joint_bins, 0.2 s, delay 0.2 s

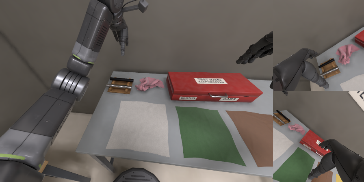R joints 98 67 -39 120 -90 115 -132, 343 -316 1245, 0 0 -100, 100 0 0, 96, tips 15 -12 123, 21 106 124, 4 106 125, -13 107 122, -28 104 102. L joints 85 6 -31 75 28 -112 31, 592 87 1200, 0 0 -100, -100 0 0, 96, tips 15 12 123, 21 -106 124, 4 -106 125, -13 -107 122, -28 -104 102. Torso joints 309. Base. Head 3 43. Camera 89 2 1404, 71 4 -70, 5 -100 0

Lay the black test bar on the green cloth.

127 128 128 129 128 127 128 255 128 128 128 128 128 128 128 128 128 128 128 128 128 128 128 121 142 112 137 141 147 137 228 128 128 129 128 131 128 128 131 128 128 128 128 128 127 128 129 128 128 128 128 128
